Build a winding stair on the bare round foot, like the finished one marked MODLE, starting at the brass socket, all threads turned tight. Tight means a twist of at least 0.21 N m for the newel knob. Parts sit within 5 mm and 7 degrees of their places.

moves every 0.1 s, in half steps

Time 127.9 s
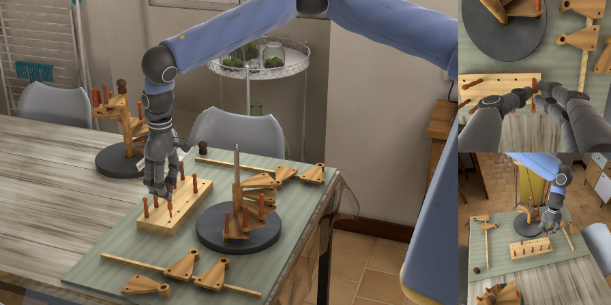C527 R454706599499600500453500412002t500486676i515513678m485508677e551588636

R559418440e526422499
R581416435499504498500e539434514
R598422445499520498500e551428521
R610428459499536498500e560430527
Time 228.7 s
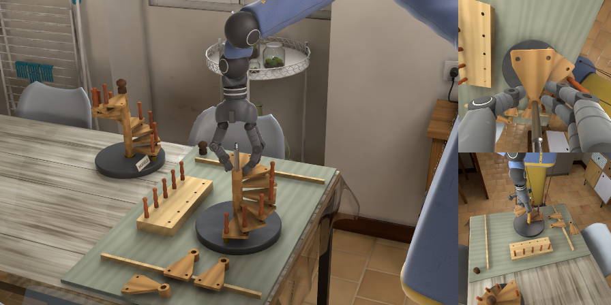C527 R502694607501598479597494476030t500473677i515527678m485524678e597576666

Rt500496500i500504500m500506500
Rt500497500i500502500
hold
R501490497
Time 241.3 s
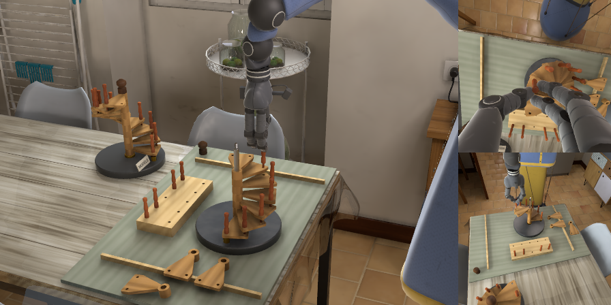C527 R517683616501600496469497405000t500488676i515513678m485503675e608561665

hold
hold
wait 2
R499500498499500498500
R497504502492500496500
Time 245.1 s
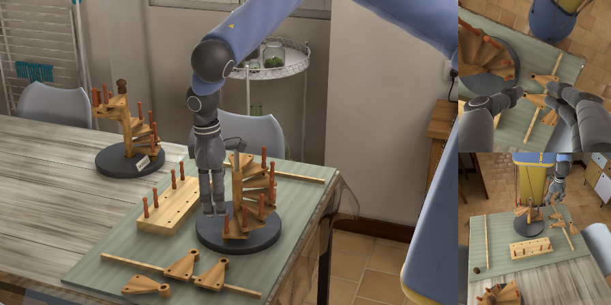C527 R488695561509599493490494401039t500469676i515531678m485530678e555568630

R421572423496482498500e413558416
R420572429499482498500e419558410
R419574435499484498500e422564403
R416574438499486498500e429566403
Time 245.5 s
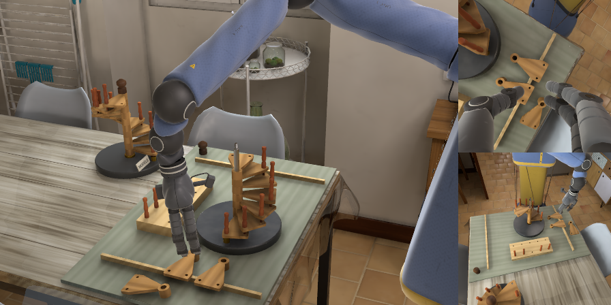C527 R469712544514599492503492400039t500469676i515531678m485530678e537580611

R426570452499490498500e441564414
R440560466500492500500e458552432
R462546480
R479532490
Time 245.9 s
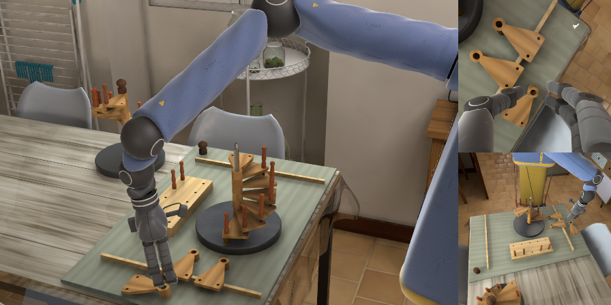C527 R457726536517598492509491401039t500469676i515531678m485530678e526591595

R490518500
R498510501499500503500
R500502500
hold
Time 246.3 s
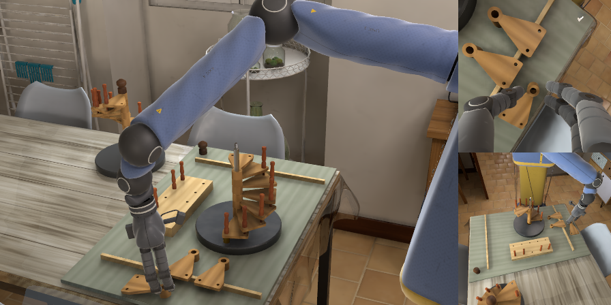C527 R455729536516598492509491401039t500469676i515531678m485530678e525593594

hold
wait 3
R503498501
hold
R503498501
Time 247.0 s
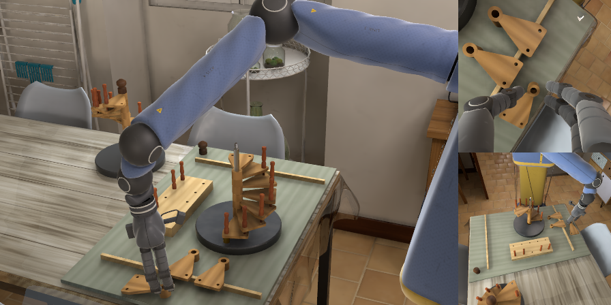C527 R455729536516598492509491401039t500469676i515531678m485530678e526593595

hold
hold
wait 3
R500508500501500502500
R497516499502500503500
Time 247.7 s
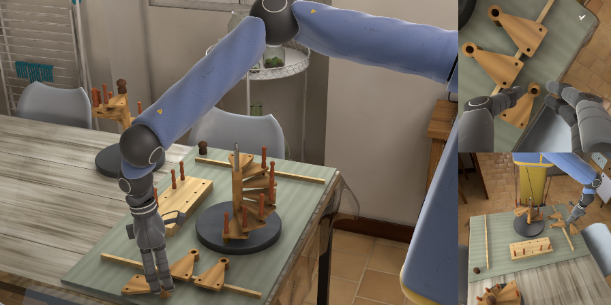C527 R455730536515599493509491401039t500469676i515531678m485530678e526593595

R499518498
R500514500
R502512499
R502512499
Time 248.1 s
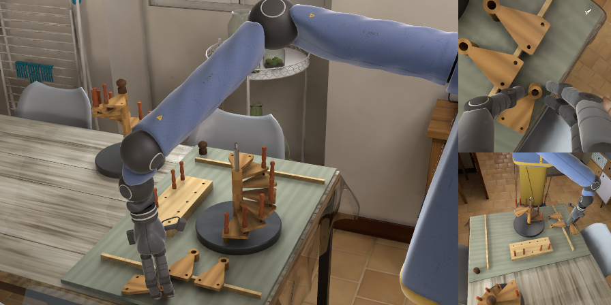C527 R455734536515599493509492401039t500469676i515531678m485530678e525596594

R502510499
R502508499
hold
hold
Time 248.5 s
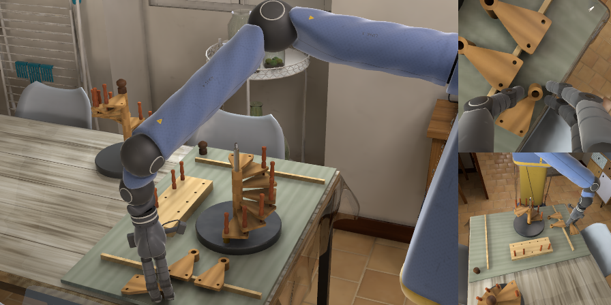C527 R455735536515599493509492401039t500469676i515531678m485530678e525597594

hold
Rt500507500i500492500m500493500
Rt500511500i500489500m500489500
Rt500511500i500489500m500489500
hold
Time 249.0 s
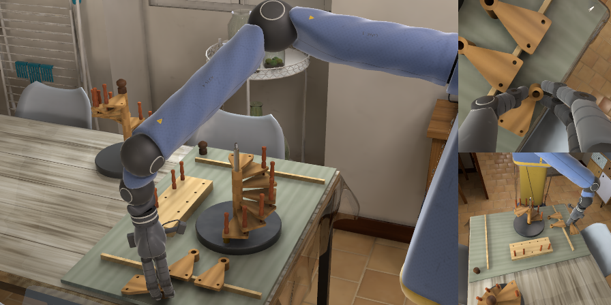C527 R455735536514599493509492401019t500479676i515520678m485520678e525597594

Rt500503499i500498499m500498499
Rt500507497i500496498m500495498
Rt500511495i500492497m500492497
Rm500492497
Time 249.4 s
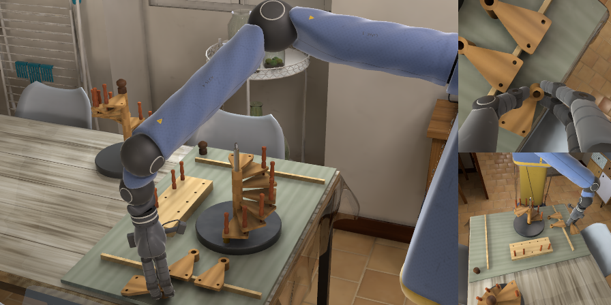C527 R455735536514599493509492401015t500481675i515519677m485519677e525597594

R500490500t500511496i500491497m500491497
R500478500
R505458507t500510497
R511436516501502502500e515456519
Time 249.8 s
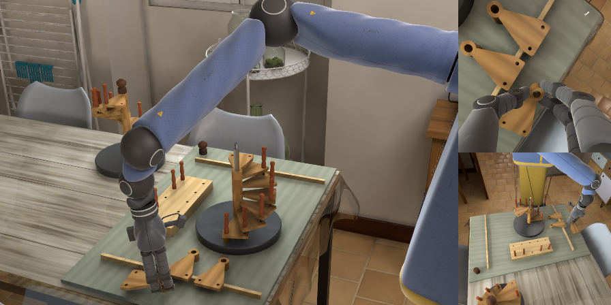C527 R455730537514599493509492401015t500481675i515519677m485518677e526595595

R519418535501508502500e529442543
R532408558501518502500e544442571
R540410577502524503500e556446588
R543412584503528505500e565448594
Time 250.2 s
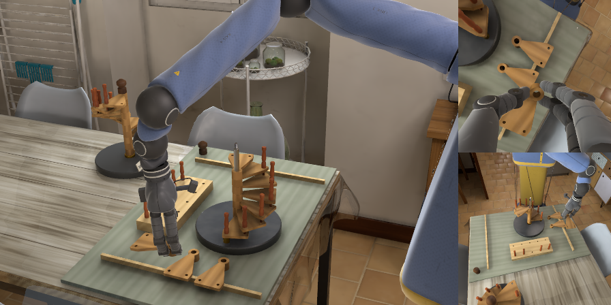C527 R462712550510599493496494400015t500481676i515519677m485518677e535582609

R547416586503532505500e570450591
R548416588503534505500e573450586
R547420589505532504500
R546422588504532502500
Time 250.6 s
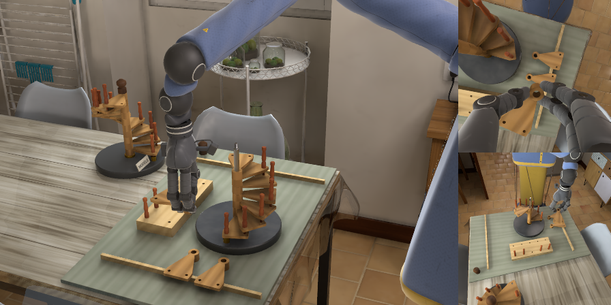C527 R472695569504600494473496404015t500481676i515519677m485518677e551570628

R547424589506532501500
R547422589507532503500e578456558
R546424588507532503500e577454549
R547422589506530501500e579456548
